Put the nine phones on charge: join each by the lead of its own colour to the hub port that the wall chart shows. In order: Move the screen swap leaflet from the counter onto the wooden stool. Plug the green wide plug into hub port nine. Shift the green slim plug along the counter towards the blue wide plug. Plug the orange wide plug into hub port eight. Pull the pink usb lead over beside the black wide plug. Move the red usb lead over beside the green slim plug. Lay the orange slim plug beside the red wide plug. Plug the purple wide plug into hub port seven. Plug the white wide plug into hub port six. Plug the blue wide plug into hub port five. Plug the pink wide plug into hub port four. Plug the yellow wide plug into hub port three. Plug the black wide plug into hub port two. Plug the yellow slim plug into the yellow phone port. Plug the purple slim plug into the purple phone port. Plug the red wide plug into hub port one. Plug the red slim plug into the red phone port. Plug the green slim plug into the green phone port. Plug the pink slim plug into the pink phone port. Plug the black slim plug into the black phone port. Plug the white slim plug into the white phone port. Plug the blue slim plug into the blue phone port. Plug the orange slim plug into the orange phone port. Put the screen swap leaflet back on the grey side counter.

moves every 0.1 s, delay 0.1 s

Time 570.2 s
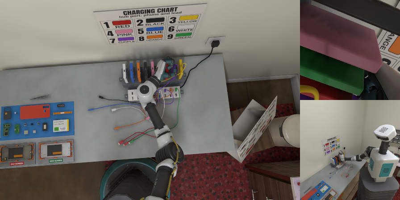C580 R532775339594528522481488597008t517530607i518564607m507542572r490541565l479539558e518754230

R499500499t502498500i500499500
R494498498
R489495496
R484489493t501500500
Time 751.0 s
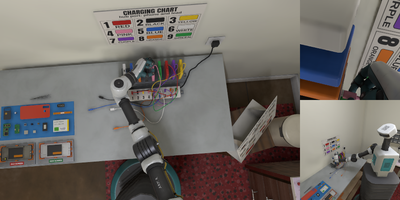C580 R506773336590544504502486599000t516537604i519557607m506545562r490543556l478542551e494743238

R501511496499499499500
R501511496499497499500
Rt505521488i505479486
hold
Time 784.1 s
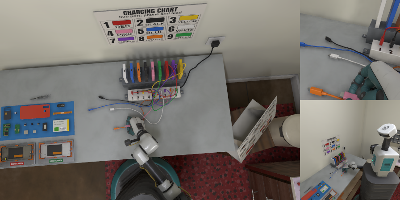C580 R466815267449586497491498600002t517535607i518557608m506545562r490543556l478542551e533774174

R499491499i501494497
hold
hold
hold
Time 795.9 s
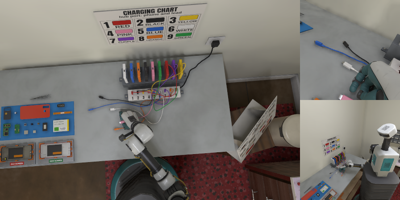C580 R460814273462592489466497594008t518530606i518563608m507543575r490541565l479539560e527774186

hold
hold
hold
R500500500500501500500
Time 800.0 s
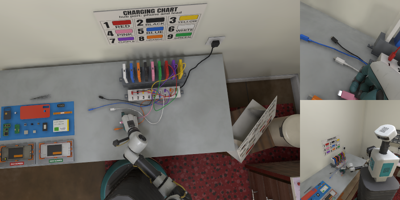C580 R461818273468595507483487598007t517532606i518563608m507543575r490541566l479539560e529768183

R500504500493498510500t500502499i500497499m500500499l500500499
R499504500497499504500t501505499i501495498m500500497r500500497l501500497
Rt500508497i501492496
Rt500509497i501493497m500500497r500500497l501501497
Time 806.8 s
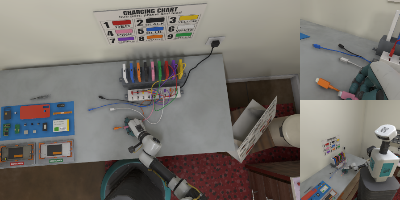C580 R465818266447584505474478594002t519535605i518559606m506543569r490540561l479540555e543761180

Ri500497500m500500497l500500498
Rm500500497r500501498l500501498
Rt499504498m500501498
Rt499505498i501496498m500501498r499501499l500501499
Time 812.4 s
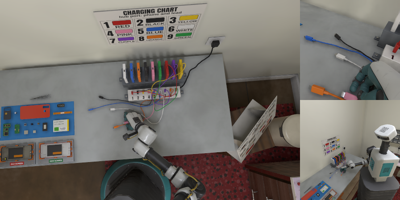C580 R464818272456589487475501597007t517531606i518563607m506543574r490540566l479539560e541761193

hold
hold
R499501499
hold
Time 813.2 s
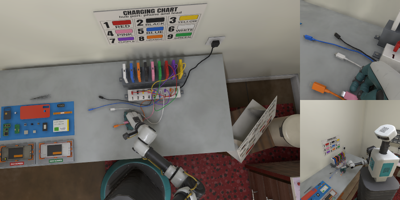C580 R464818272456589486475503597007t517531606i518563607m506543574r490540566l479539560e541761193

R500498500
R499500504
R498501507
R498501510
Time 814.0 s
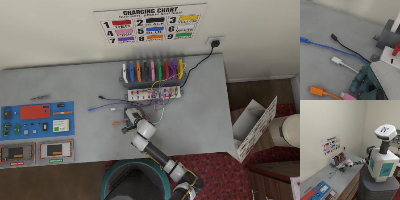C580 R464817278458589482475507597008t517531606i518563607m506543574r490540566l479539560e539761200

R502500500
hold
hold
hold
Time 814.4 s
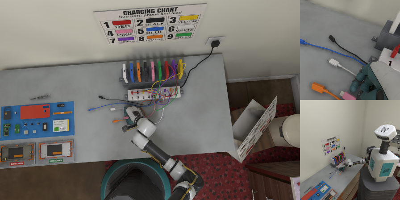C580 R464817279458589482475507597008t517531606i518563607m506543574r490540566l479539560e540760200

hold
hold
hold
hold
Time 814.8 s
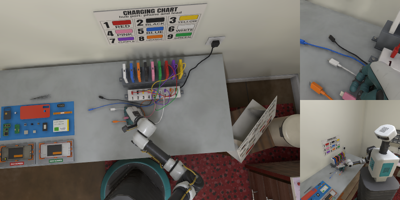C580 R464817279458589483475507597008t517531606i518563607m506543574r490540566l479539560e540760200

hold
hold
hold
hold
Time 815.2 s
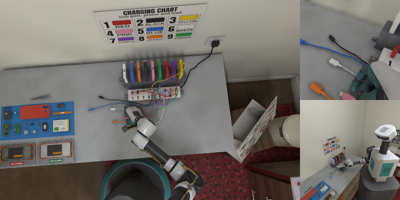C580 R464817279458589482475507597008t517531606i518563607m506543574r490540566l479539560e540760200

hold
hold
hold
hold
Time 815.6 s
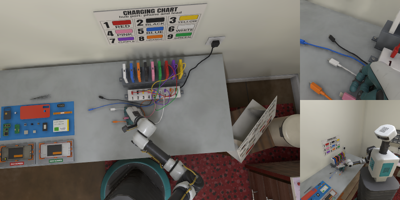C580 R464817279458589482475507597008t517531606i518563607m506543574r490540566l479539560e540760200

hold
hold
hold
hold
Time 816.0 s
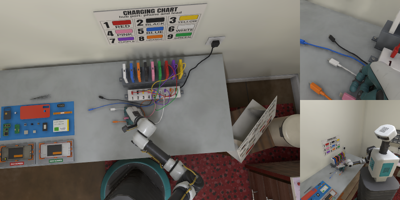C580 R464817279458589482475507597008t517531606i518563607m506543574r490540566l479539560e540760200

hold
hold
hold
hold
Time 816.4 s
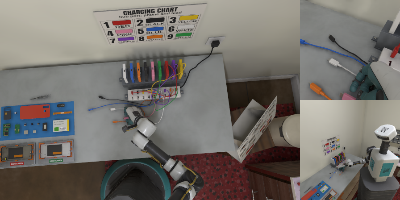C580 R464817279458589482475507597008t517531606i518563607m506543574r490540566l479539560e540760200

hold
hold
hold
hold
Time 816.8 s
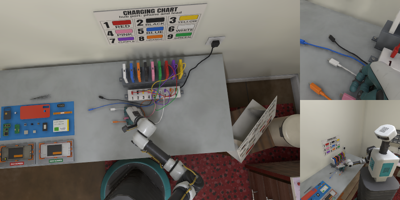C580 R464817279458589482475507597008t517531606i518563607m506543574r490540566l479539560e540760200

hold
hold
hold
hold
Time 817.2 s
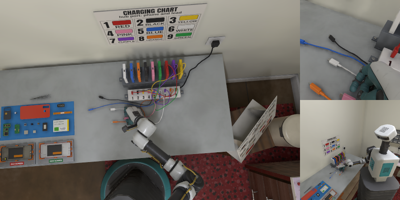C580 R464817279458589482475507597008t517531606i518563607m506543574r490540566l479539560e540760200

hold
hold
hold
hold
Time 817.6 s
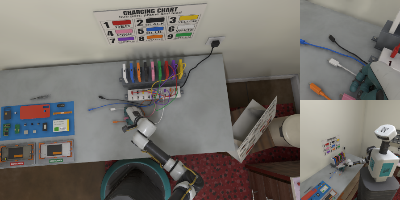C580 R464817279458589482475507597008t517531606i518563607m506543574r490540566l479539560e540760200

hold
hold
hold
hold
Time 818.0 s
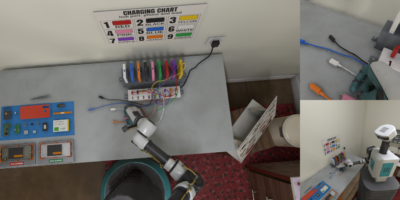C580 R464817279458589482475507597008t517531606i518563607m506543574r490540566l479539560e540760200

hold
hold
hold
R500502500506499499500
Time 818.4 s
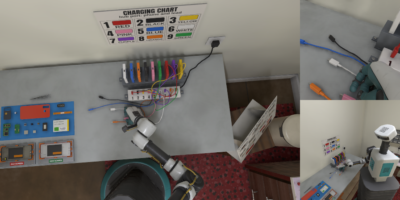C580 R464817279458589482475507597008t517531606i518563607m506543574r490540566l479539560e540760200

R500503501512498498500t500503499i500498499m500500499r500500499l500500499
R499505500510498498500t500501500i500500501m500500501r499500500l500499500
R499505499t500502499i500498499m500501500r500500499l500500499
Rt501504499i501496499m500500498r500500497l500500498
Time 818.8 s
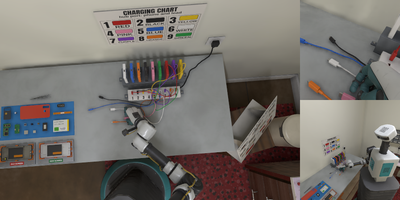C580 R465818279460591492473497596006t517532606i518563607m506543574r490540566l479539559e538762196

R499502500t501506498i501494498m500500497l501500497
Rt500503501i500497501m500500501r500500501l500500501
Ri500497501
Rt499496501i500497501
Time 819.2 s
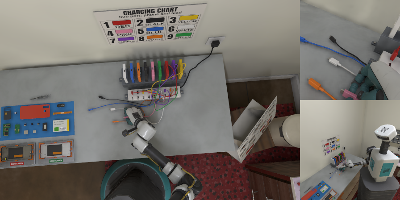C580 R465819279460591492473497596000t518536605i519558606m506543572r490540564l479539557e538762196

Ri500496501
Ri501495500
Ri501495500
Ri501495499
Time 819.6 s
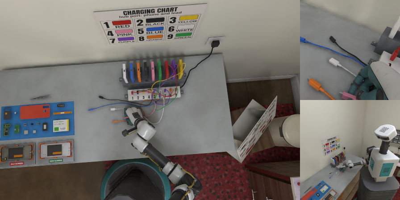C580 R464819279460591492473497596001t518534606i519555608m506544574r490540566l479539560e538762196

Rt500501500i500499499
Rt500504499i500497498m500500498r500500499l500500499
Rt501507498i501495496m500500497r500500497l501500497
Rm500500497
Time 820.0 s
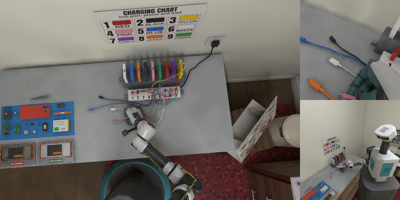C580 R464819279460591492473497596000t518534606i519552608m506544574r490540566l478539559e538762196

Rt500506497i501493496m500500497r500500497
Rm500500497r500500497l501500498
Rm500500497l501500498
Rt500506497m500500497r500500497l500500498
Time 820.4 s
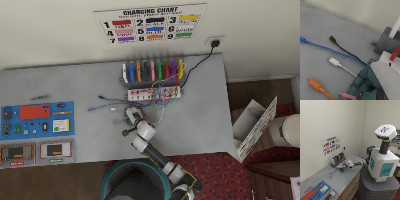C580 R465819279460591492473497596000t518535606i519553608m507544570r490540562l479539556e538762196

Rm500500497r500500497l500500498
hold
R499500500m500500497r500501498l500501498
R499496500
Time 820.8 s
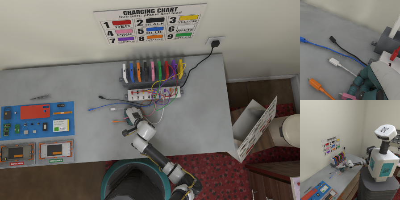C580 R465819279460591492473497596000t518535606i519553608m507544566r490540559l479539553e538762196

R499492499
R499487499m500501498r499501499l500501499
R500485500t500504498i501494497
R500490500t501503499i501496498m500501500r500502499
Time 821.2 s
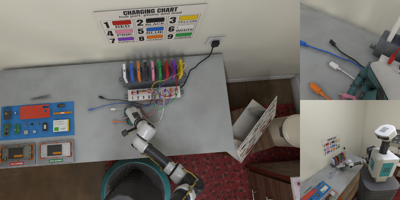C580 R464814279460591492473497596000t517535606i519553608m507545563r490541557l478541552e540761197

R499497499m500500502r500501501l500500501
Rt500503499m500499503
Rr500500502l501499502
R500501499
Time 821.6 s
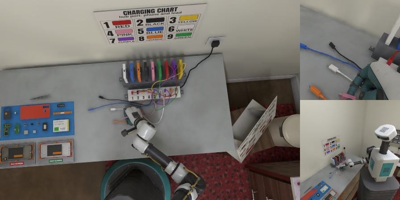C580 R464813279460591492473497596000t518535606i519553608m507544565r490542558l478541553e542760198

R502500491499495499500
R505498481497489497500
R507497474496485496500
R508497471495483496500m500500501
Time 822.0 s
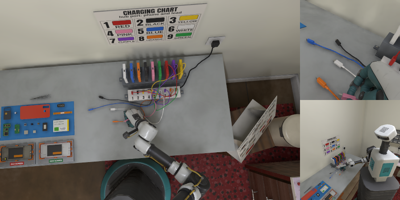C580 R466812274464592486464500593000t517535606i519553608m507544566r490542559l479540554e545757198

R507500472495484496500t501504498i501495497
R507503474495486495500m500500499r500500499l500501499
R506506477496488495500m500501498r500500498
R506508478496489495500t500503499i500496498
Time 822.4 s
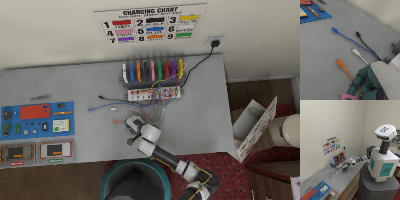C580 R470812262474593473445509583000t518535606i520553608m507544566r490542559l479541553e554748202

R506509479496490495500m500500501r499500500
R506509480496490495500
R505508485497493496500t501503499r500500501l500499501
R503508492498496498500r500500501
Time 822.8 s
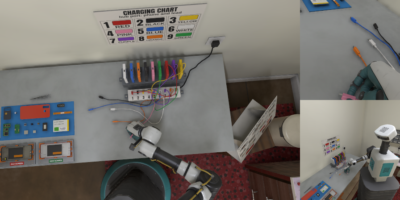C580 R473815253485592465434517573000t517535606i519553609m507544566r490542558l478541553e555747201

R502508498499498499500
R502507501t501502499i501497498
R501505501t500501500i500499500
Rt500499500i500501500
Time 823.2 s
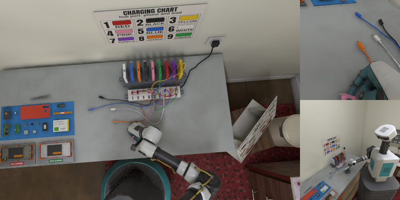C580 R474818252487592463432519571000t518535606i519553609m507544566r490542559l478540554e555748201

Rt499497500i499503500
Rt500495500i499506500
Rt500493501i499511499m500499503r500499503l500500502
Rt501497500i499511499m500498504r500498503
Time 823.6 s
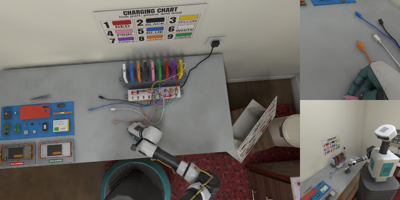C580 R474818252487592463433519571005t517530607i519556608m507544566r490542559l478540554e555748201

Rt500502499i499510499m500499504r500498504
Rt500503499i499507500m499501505r500499503l500500502
hold
Rm500501503r500500502
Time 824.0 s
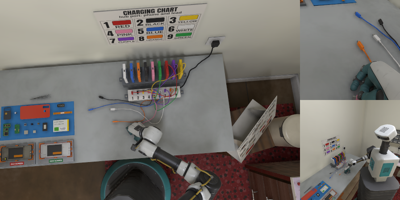C580 R474818252487592464433519571009t517530606i518566606m506543572r490540564l478540556e555748201

Ri499501501r500500502l501500502
hold
Ri499500502
Ri500499502l500499501
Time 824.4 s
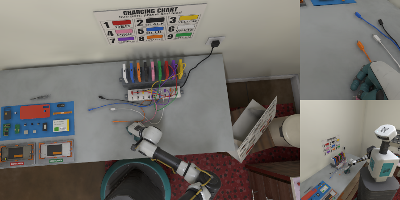C580 R474818252487592464433519571010t517530606i517567607m506544574r490540566l478540559e555748201

Ri500499502
Ri500498501
Ri500498501
R500502499500500501500l501500500
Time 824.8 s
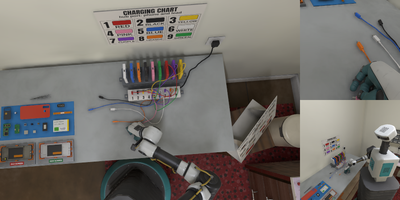C580 R474818252487592464432519571009t517531606i518564608m507544574r490540566l478539559e555748201

R501499500503498511500
R502495501506497520500
R502495502505499516500
R500498501502500507500i500499499
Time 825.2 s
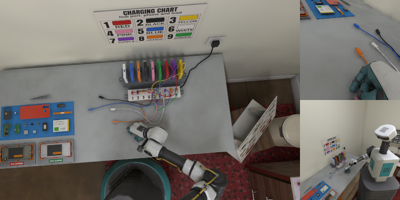C580 R474816253472590468429502570008t517531606i517564609m507544574r490540566l479539559e560741203

hold
hold
hold
R502498502t500499500i500501500
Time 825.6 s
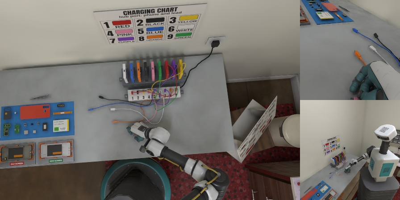C580 R474816253469590469429500570008t517531606i518563608m507544574r490540566l479539559e561738204

R504495505501499499500
R506495508501498499500
R507498509501497499500
R509500510501497498500
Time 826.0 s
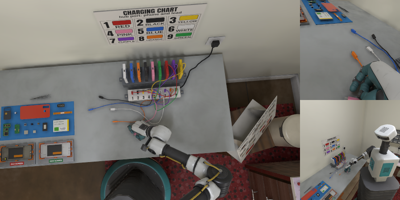C580 R477814256470590469427500569009t517530606i518564608m507544574r490540566l479539559e563734208

R508501508501497498500
R504501505501498499500
hold
hold
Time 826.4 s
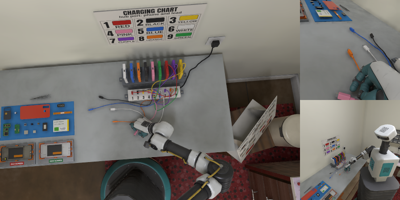C580 R480814259473591469425500566009t517530606i518564608m507544574r490540566l479539559e563729213

hold
R499499499t500505500i500495500
R499498499500499500500
R499500498498495500500i501495500
R499502496497492501500i501495500
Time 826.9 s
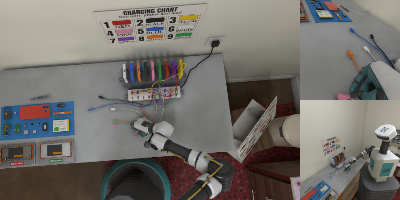C580 R480814258473591469424500565003t517534606i518560608m507544574r490540566l479539559e563728214

R498501495497491501500i501495500
R498501496497492501500t500497501i500495500
R498503497498495500500t500496500i500495499
R498505498t500501500i500498499
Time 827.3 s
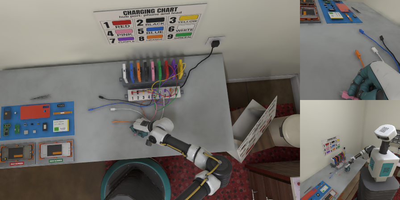C580 R479814257476589462417502556001t517534606i519555608m507544574r490540566l479539559e562727217

R499506499t501507497i501496497m500500498r500501498l500500499
R499505501t500504500i500498500m500500501r500501500l500500501
R497504502t500503501m500500501r500500501l500500501
R495503502t500502501l500500501
